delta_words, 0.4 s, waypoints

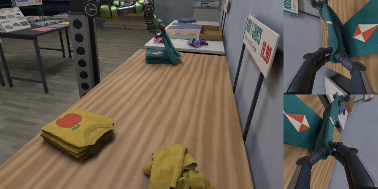R 150 285 1515, 66 55 52, 50 -83 24, 0, tips 0 -12 144, 12 3 146, -12 0 146. L 161 285 1677, 58 55 -60, -46 83 31, 0, tips 0 14 144, 12 -3 147, -12 -2 145. Base. Camera 504, 0 45 89, 100 0 0

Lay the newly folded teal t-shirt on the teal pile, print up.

R left 72 down 81 away 3 tipnear 2 ccw 2 tipright 2t500531481i500475485m500474484 L left 73 down 81 away 5 tipaway 2 cw 2 tipright 2t500470482i500526484m500523485 B500500500
